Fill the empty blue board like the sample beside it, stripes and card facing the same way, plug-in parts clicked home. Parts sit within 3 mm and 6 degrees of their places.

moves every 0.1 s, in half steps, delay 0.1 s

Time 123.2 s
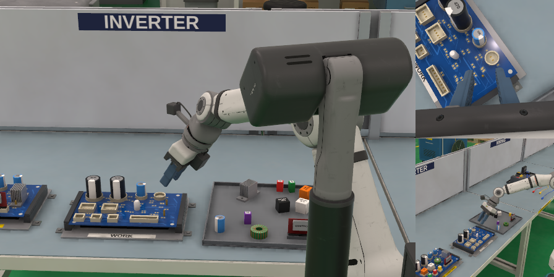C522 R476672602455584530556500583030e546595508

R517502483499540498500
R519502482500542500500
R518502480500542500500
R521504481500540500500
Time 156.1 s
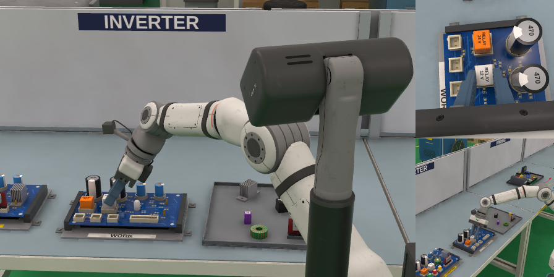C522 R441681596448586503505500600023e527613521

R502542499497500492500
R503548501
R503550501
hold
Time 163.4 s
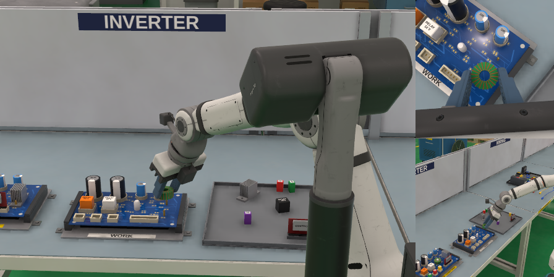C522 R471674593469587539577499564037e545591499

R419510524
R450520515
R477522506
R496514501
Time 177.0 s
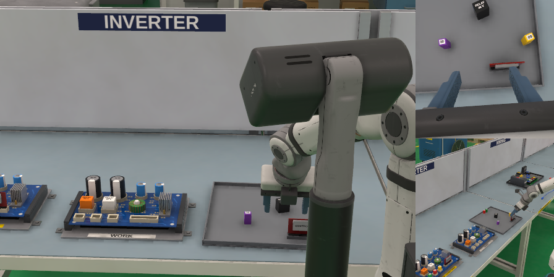C522 R542674569503587549600501493068e571581463

R526524506
R507516507
hold
hold
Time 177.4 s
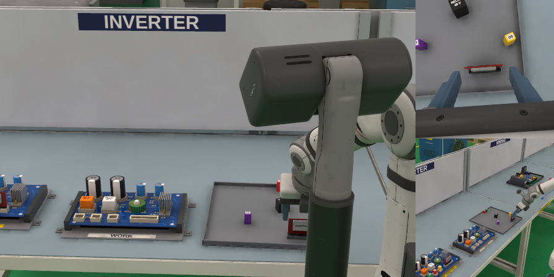C522 R550679570504587549600500492068e571581464

hold
R498506504
R498514508
R497526514
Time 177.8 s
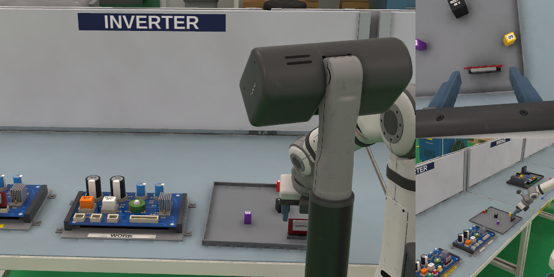C522 R549679570504587549600500492068e570581465

R500532517500502500500
R501530516
R501520512
R501510504
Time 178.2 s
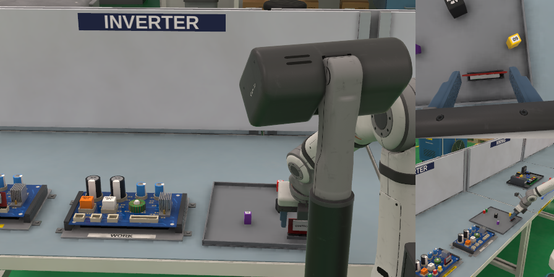C522 R549685574505587549600500491068e569581471

hold
hold
R500500500500500500460
R500500500500500500460
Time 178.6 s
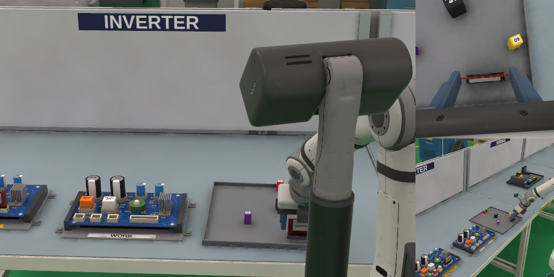C522 R549686574505587549600500491068e568581473

R500500500500500500460
R500498500500500500490
R500498500500500500490
R500500500500500500490
R500500500
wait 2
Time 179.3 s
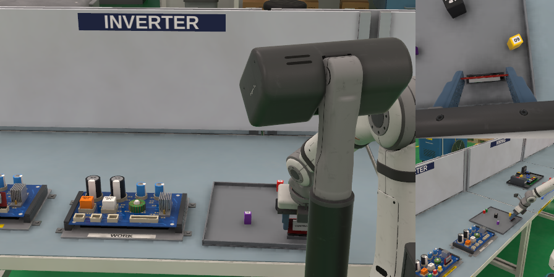C522 R549686574505587549600500491059e568581473

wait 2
R500488500
R500474500
R496450501
R486434500
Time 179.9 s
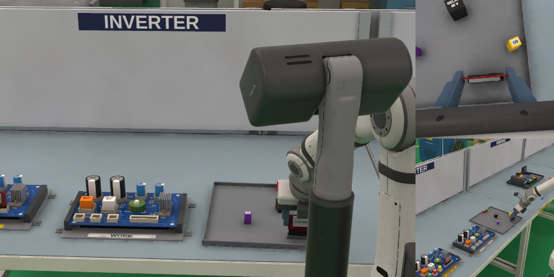C522 R549683574505587549600500491059e569581471

R452438504
R418458511
R395480514
R393490513500498500500
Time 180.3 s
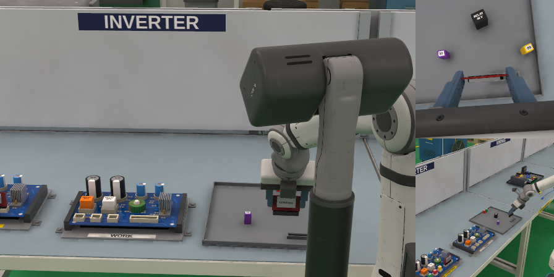C522 R538672576505587549600499491059e569581469

R391496512
R391498512
R391498512498498501500
R391496512
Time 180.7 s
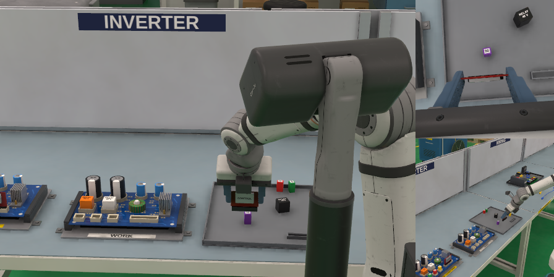C522 R515671578505587549600499491059e561582478

R391498512501496502500
R391498512
R393496513
R393496513500498500500
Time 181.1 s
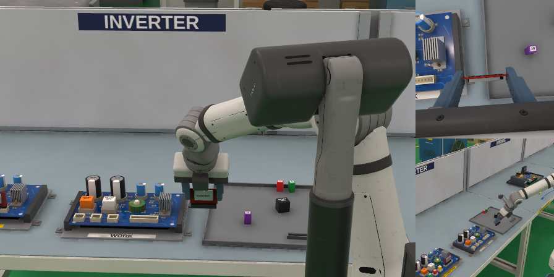C522 R493670581504587549600499493059e551586486

R391498512
R393502511
R403514511
R422524510
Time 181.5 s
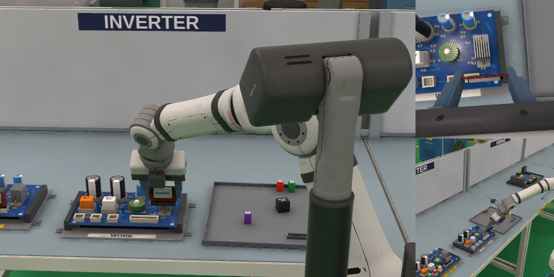C522 R471671583504587549600499494059e537592494

R453526506
R480524502
R496514501
R500506500498498501500
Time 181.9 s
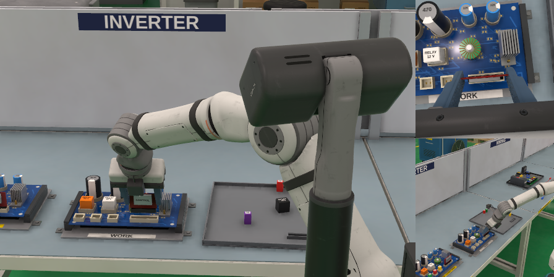C522 R462676584504587549600499494059e529597498

hold
hold
R502504499
R503510501503500501500
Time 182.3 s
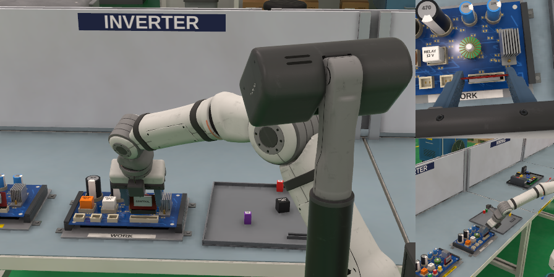C522 R462676584503587548600499495059e529597498

R503512501
R502512499
R500514500498500501500
R500516500497500499500
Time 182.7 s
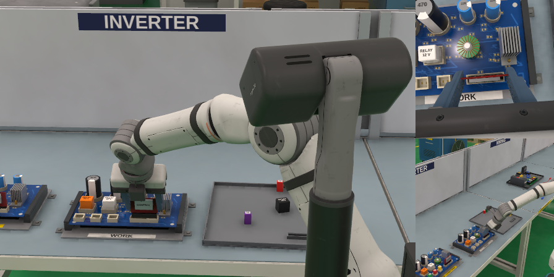C522 R463678584503587549600500495059e529597498

R502518499497500499500
R502520499497500499500
R502520499
R502520499496500498500
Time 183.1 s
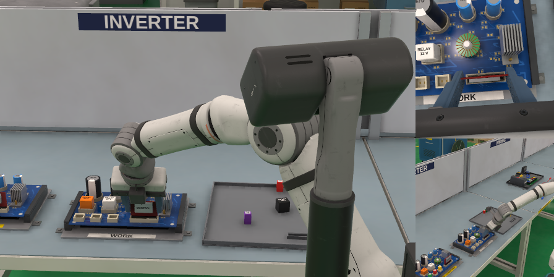C522 R463680584502587549600500495059e529598499

R502520499
hold
R502514499
R502508499497500499500
R503502501498500501500
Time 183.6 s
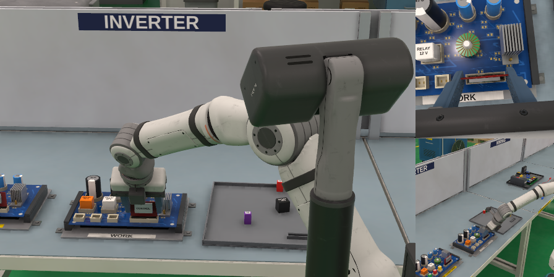C522 R463680584503587549600499495059e528598499

R503498501500500500500
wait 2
R503498501500500500510
R503498501500500500505
hold
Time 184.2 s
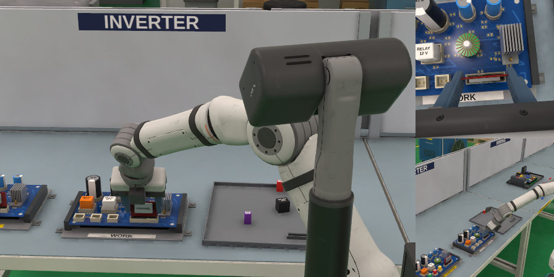C522 R463680584503587549600500495059e528598499

hold
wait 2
R498488494
R499474484
R500450471
